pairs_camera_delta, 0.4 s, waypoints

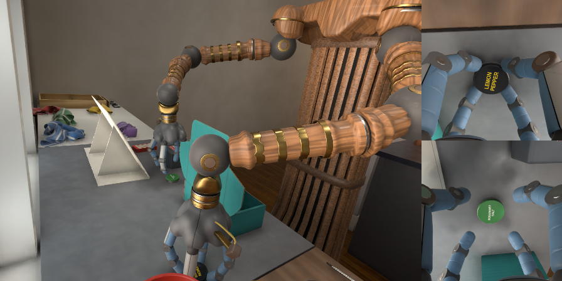R -162 94 985, -2 94 35, 98 10 -19, 90, tips 0 -55 179, 55 0 179, 0 55 179, -55 0 179. L -34 296 549, -12 95 29, -22 26 -94, 49, tips 0 33 179, 34 0 178, 0 -36 178, -35 0 178. Base. Camera 1323, 11 -95 -29

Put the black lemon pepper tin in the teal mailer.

R: position x=+9 y=-1 z=-13 rotation rx=-3.6 ry=-1.5 rz=+5.0 thumb thumb_x=+0 thumb_y=+0 thumb_z=+0 index index_x=+0 index_y=+0 index_z=+0 middle middle_x=+0 middle_y=+0 middle_z=+0 ring ring_x=+0 ring_y=+0 ring_z=+0 | L: position x=+0 y=+0 z=+1 rotation rx=+0.1 ry=+0.0 rz=-0.1 grip=-15 thumb thumb_x=+0 thumb_y=-12 thumb_z=-5 index index_x=-16 index_y=-1 index_z=-7 middle middle_x=-1 middle_y=+17 middle_z=-7 ring ring_x=+16 ring_y=+0 ring_z=-8 | base forward=+0 left=+0 turn_left=+0.0
